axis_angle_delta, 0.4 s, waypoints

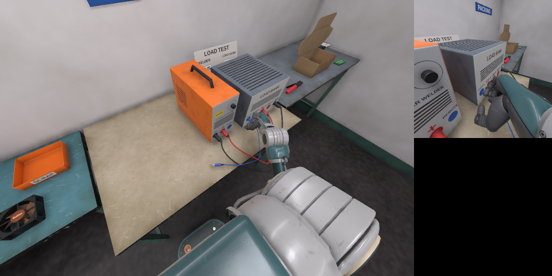R 399 -476 143, 65 10 -76, 34 -93 16, 12, tips 17 28 106, 17 66 108, 7 43 74, -10 40 66, -21 39 60. Base. Head -32 55. Camera 111 -43 678, 49 -31 -82, -53 -85 0

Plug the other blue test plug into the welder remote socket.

position: -0.4 6.3 0.2; rotation: -0.24 0.12 0.96 17.0; gripper: 1.2; thumb: 0.0 0.0 0.0; index: 0.0 0.0 0.0; middle: 0.0 0.0 -0.1; ring: 0.0 0.0 0.0; little: 0.0 0.0 0.0
base: 0.0 0.0 0.0
